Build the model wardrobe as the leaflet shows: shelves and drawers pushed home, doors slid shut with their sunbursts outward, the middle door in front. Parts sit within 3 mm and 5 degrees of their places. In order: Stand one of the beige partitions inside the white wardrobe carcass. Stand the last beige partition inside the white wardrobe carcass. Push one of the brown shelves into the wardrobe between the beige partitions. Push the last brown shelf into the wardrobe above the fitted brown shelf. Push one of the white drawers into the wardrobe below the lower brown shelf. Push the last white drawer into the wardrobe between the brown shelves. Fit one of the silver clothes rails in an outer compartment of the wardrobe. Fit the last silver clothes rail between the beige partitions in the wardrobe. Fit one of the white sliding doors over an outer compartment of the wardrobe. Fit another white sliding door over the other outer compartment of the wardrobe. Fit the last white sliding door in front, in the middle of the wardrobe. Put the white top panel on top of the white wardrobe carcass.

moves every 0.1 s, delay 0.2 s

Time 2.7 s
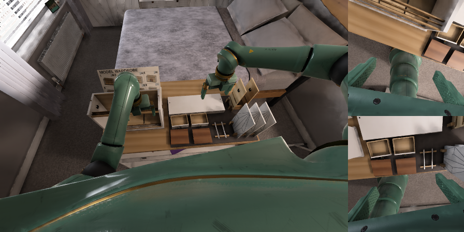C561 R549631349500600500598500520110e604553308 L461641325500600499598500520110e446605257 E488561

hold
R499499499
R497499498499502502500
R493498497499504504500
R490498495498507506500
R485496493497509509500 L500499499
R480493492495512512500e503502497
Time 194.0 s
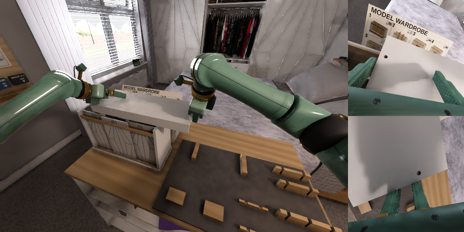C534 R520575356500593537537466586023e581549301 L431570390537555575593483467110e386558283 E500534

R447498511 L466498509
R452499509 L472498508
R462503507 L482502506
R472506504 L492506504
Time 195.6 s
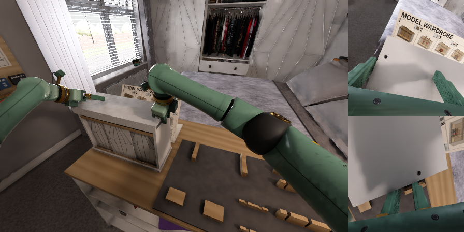C534 R493584363500593537539466586023e550549303 L404579398538555575592483466110e389560286 E500534

hold
R492498498
hold
hold
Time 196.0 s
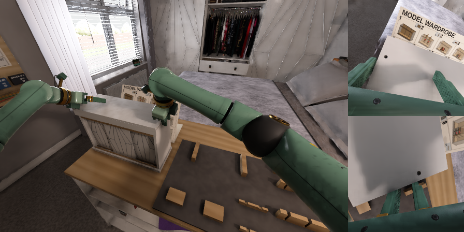C534 R493586364500593537539466586023e550551303 L404581399538554575592483466110e390561286 E500534

R493499499 L513498498
R494500499 L514499499499503498500
R494501499500501503500 L514501499
R493502499 L513502499
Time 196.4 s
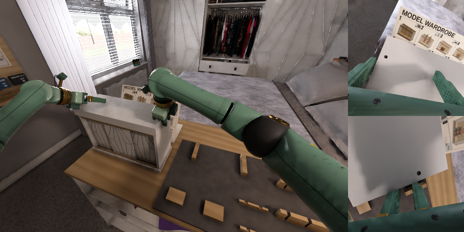C534 R493586364500593537539466586023e550551303 L405581399538555575592483466110e390561286 E500534

R493503499 L512504498
R492504499 L512503498
L512502498
hold
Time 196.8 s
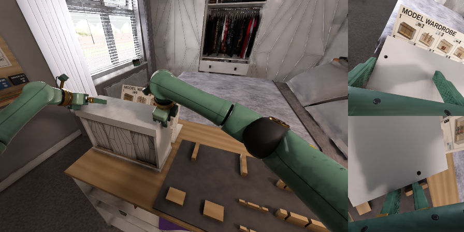C534 R493588364500593537539466586023e551552303 L405583399538555574592483465110e391561287 E500534

hold
hold
R498498497 L507499500
R504498495 L502499502
R509495494 L496495504
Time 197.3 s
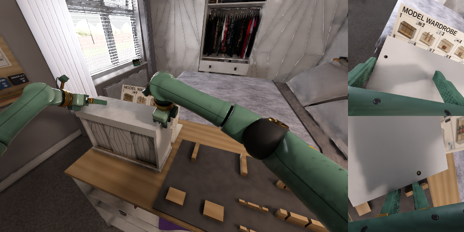C534 R493589364500593537539466586023e551553303 L405583399538555574592483465110e391562286 E500534

R513490495500501500540 L491488504
R512480494500500500540 L488479501
R509472490500500500540 L486472497
R504471477500500500525 L483471484
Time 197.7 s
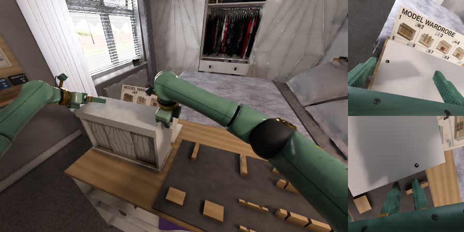C534 R496587362499593537540467585024e555553303 L403581400541555573591481463110e394559289 E500534

R499474464 L479474471e468496473
R494477454 L474477461
R493480452 L474480458
R495485461 L480485465
